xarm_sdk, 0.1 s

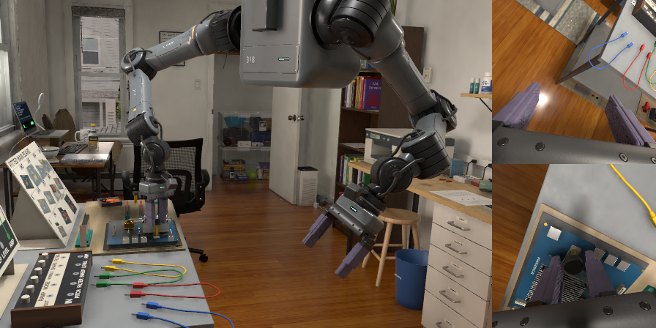R 258 -294 86, 0 -1 -100, 97 25 0, 33. L 192 331 171, 53 -28 -80, -8 -96 28, 94. Camera 858 932 517, -60 -78 -18, -80 60 3
right.set_servo_cartesian([257.7, -294.2, 86.5, -179.8, 0.3, 104.5])
right.set_gripper_position(303)
left.set_servo_cartesian([191.8, 330.6, 171.3, 160.8, -32.1, 5.9])
left.set_gripper_position(850)

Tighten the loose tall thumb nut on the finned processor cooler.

right.set_servo_cartesian([257.8, -294.5, 86.6, -179.8, 0.3, 104.5])
right.set_gripper_position(4)
